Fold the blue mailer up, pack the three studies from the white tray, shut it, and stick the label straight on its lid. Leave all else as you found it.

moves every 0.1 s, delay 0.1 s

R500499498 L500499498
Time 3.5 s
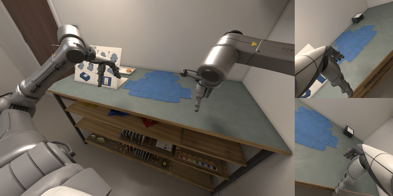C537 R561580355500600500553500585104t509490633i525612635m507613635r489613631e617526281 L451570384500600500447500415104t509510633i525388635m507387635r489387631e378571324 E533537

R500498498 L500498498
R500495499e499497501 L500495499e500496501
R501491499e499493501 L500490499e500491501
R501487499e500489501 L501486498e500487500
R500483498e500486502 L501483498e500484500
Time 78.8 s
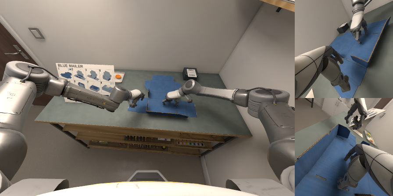C551 R544675379500600500402500518042t512511630i516591632m507547580r489544571e615586318 L485660374508600506436510424029t515481622i516419623m507453580r489457571e395567325 E500550

L480506516504518496500
L481505516504518496500
L480505516503518496500
L481506516503518495500
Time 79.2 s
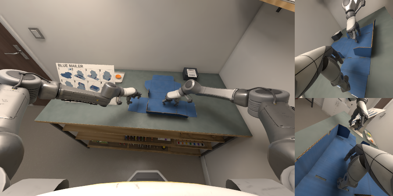C551 R544674379501600500402501518042t512511631i516590632m507547580r489544571e615586318 L477662380515598509418518446029t515480622i516419623m507453580r489457571e389571320 E500550

L484513514503516496500
Rt500499500 L487520511502512497500
L493524506501506498500
Ri501505501 L498525502500502499500
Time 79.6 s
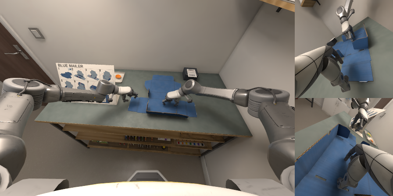C551 R544674379501600500402501518042t512511631i516590632m507547580r489544571e616586318 L470667386523597508409524467029t515480622i516419623m507453580r489457571e390579319 E500550

Rt500499500 L500521500
L501514500
Ri500505501 L501507501
hold
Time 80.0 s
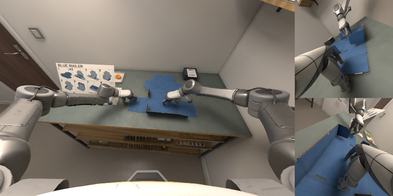C551 R544675379500600500402500518042t512510630i516591632m507547580r489544571e616586318 L470676386524597508408525469029t515480622i516419623m507453580r489457571e393586318 E500550

hold
Ri500506501 L503502499500506501500t500500501
L505502498500511500500
L508502498500508500500
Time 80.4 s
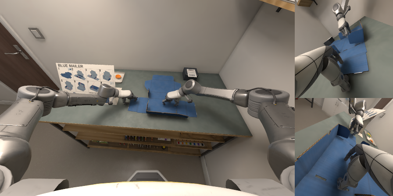C551 R544675379500600500402500518042t512510630i516591632m507547580r489544571e616586318 L470676386523597507407524472028t515480621i516419623m507453580r489457571e394586319 E500550

L510502498500503499500
L507499499500501497500t500499501
L503495500499500494500
L501492500499500491500
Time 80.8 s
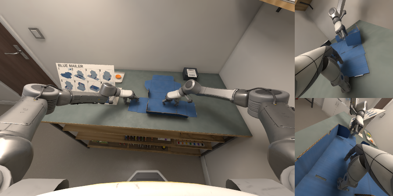C551 R544675379500600500402500518042t512510630i516591632m507547580r489544571e615586318 L473676385525597506406526479030t514482622i516419623m507453580r489457571e397586320 E500550

Ri501506502 L500490500499500488500t501496500
Rt500500501 L500489500498500487500t501495500
Ri501507502 L501489500498500486500t501494499
L504488500499500487500t501494499
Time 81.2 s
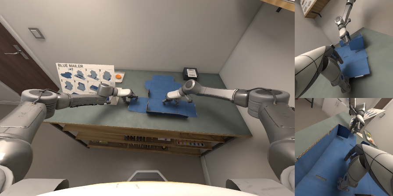C551 R544674379500600500402500518042t512510630i516590632m507547580r489544571e616586317 L473671385539592504411539478031t514483623i516419623m507453580r489457571e395591317 E500550

L506488500499500489500t501493499
L509487499499500492500
Ri500508500 L512487499499500494500t501492499
L515489498t501491499
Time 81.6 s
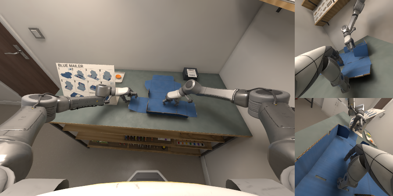C551 R545674379500600500402500518042t512511631i516590632m507547580r489544571e616586318 L474666385553585503418552478031t514483622i516419623m507453580r489457571e394594315 E500550

L517491498
L518493498t501491500
L518495498500499501500
Ri500508501 L517493498502496503500t500497501
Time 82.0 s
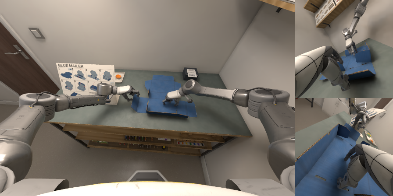C551 R545675380500600500402500518042t512511631i516591632m507547580r489544571e616586318 L479661385555584503419554477025t515477621i516419623m507453580r489457571e394592315 E500550

Rt500499500 L514489499504492504500t500499501
L512487498506490505500t500500501
L513486498505490505500t500501500
L521483498502492507500t500501500
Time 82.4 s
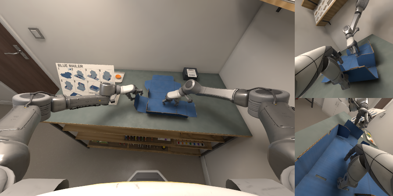C551 R544674379500600500402500518042t512511630i516591632m507547580r489544571e616586318 L485657384548587512418550472024t515476622i516419623m507453580r489457571e390591313 E500550

L530480497498494509500t500501500
Rt500499500 L537481496496495511500t500501500
L539486495495495511500
L538492496496495510500t500500499
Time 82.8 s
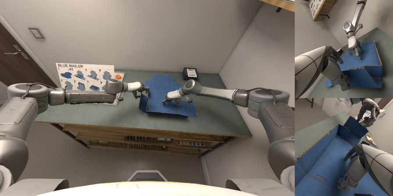C551 R544675379500600500402500518042t512511630i516591632m507547580r489544571e616586318 L496650383535592516416539463027t515479623i516419623m507453580r489457571e392580320 E500550

L534496497496494509500
L525498497497495506500
L513499499
L493496502501501499500
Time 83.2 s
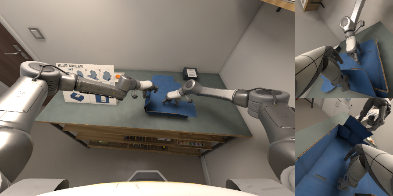C551 R544675379499600500402499518042t512511630i516591632m507547580r489544571e615587317 L509648381523597512415526454028t515480622i516419623m507453580r489457571e405568330 E500550

Rt499498501 L473493504502503496500
L457497506503506494500t500500501
L450504506503509493500
Rt499498502i500507501 L452511506502510494500
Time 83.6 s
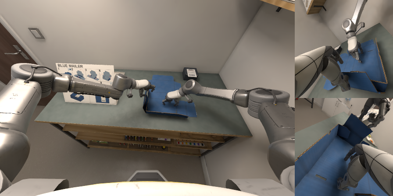C551 R544675379500600500402500518042t512511630i516591632m507547580r489544571e615586318 L500645383527595514414531459028t515480622i516419623m507453580r489457571e397570326 E500550

L459512505501509495500
L476491504
L492468502500502499500
L501472500
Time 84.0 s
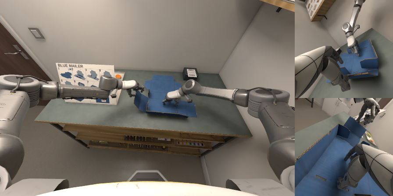C551 R544674379500600500402500518042t512511631i516590632m507547580r489544571e616586318 L484647384535593513412538470028t515480623i516419623m507453580r489457571e388573319 E500550

L501490500
Rt500498500
Ri501508501
hold
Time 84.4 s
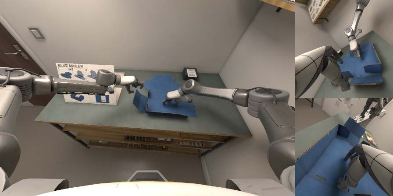C551 R544674379501600500402501518042t512511631i516591632m507547580r489544571e615586318 L484639384536593513412538470028t515480623i516419623m507453580r489457571e386567319 E500550

hold
Ri500509500 L501500500
L502500501
hold
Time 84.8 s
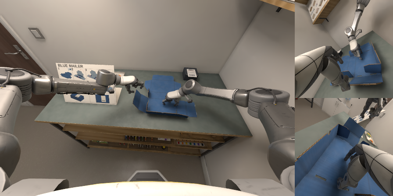C551 R544674379500600500402500518042t512511630i516591632m507547580r489544571e615586318 L484639384536593512412538471028t515480623i516419623m507453580r489457571e386567319 E500550

Ri500508501
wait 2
Lt500501500i500499501m500500501
Lt499505506i501492508m499499513
Lt496516511i504481512m499490534
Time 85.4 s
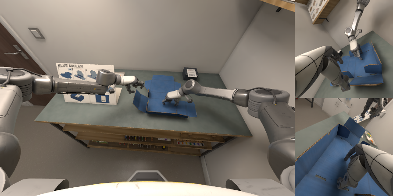C551 R544675379500600500402500518042t512511630i516591632m507547580r489544571e615586318 L484639384536593512412538471029t515480623i516418624m507453581r489457571e386567319 E500550

Lt495525510i508474509m499460550
Lt496523504i507483504m501444541
Lt498514500m501452520
Li502496499m501472502
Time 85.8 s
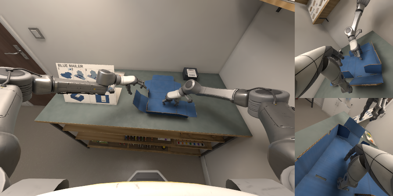C551 R544675379500600500402500518042t512511630i516591632m507547580r489544571e615586318 L484639384536593512412538471089t509505634i524391636m506409635r489457571e386567319 E500550

Lt500503499m500485499
Lm500491500
hold
R501512497t500501498i500501499 L503500500t501496501i500505501m500505501
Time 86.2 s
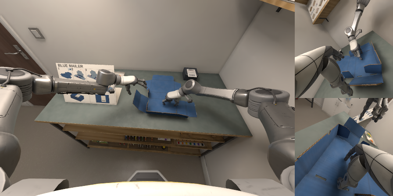C551 R544675379500600500402500518042t512511630i516591632m507547580r489544571e615586318 L484639384536593512412538471104t509509633i525388634m507388635r489457571e386567319 E500550

R501504497t501504495i500496495 L513499499498499503500t501492501i500509501m500510500
R501491497t501505495i500494495 L524498498497498507500t502489501i500511501m500512500
R500470498t501506495i500493495 L532496496497498509500t502489500i501511500m500511500
R501453498501501500500t501504496i500494496 L535494494497499510500t502490500i501510500m500511500
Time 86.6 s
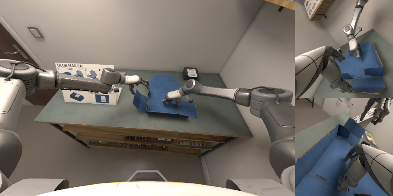C551 R545672377501600499402501518036t514515626i516586627m507547580r489544571e617585316 L491639383530595510411531468086t510500634i525398636m506398635r489457571e391562321 E500550

R502450494501504502500t501503497 L538493492497499511500t502490500i500511500m500511500
R503457492500508504500 L539494493496498512500t502489500i500511500m500511500
R504476491500512506500t500502500 L539496495496498512500t500498500i499500500m500501500
R506494490501515508500t500502503i501495499 L537500497497498511500t501489500i500504500m500505500r500500498
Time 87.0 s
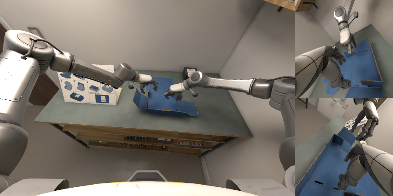C551 R545653376497600501403497526030t514518622i516582623m507547580r489544571e624571315 L507637381514599504408515464060t512488634i526412636m506412635r489457571e409547333 E500550

R506503489501517510500t500512501i502487497m500500497r500500497 L532508497497498510500t500500501i500502500m500502500r501500500
R506503488501518510500t499500500i500499500m500499500r500499500 L525517496498499508500t501497500m500505500r500500501
R505502487501518509500t500499498i499505501m500500501r500500501 L516523496499499505500t500495499i500503499m500503499r500500501
R504502487502517509500 L508526497500499503500t501482497i499508499m500508498r500500497
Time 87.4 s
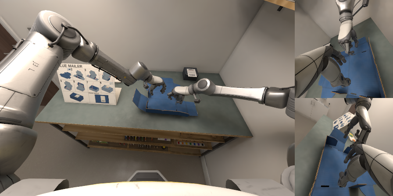C551 R547654372484599504415484550021t515524623i517575622m507547579r489543570e632572306 L518643380501600500407501462054t513484634i526414636m506415635r489457572e433537338 E500550

R503502487502517509500t500498499 L503529498t499500500i500501500m501500500r500500499
R504503487502517509500 L501530499500500500500m500498501
R505503486502518508500 L500531499r500500502
R505503483501518506500 L500530499
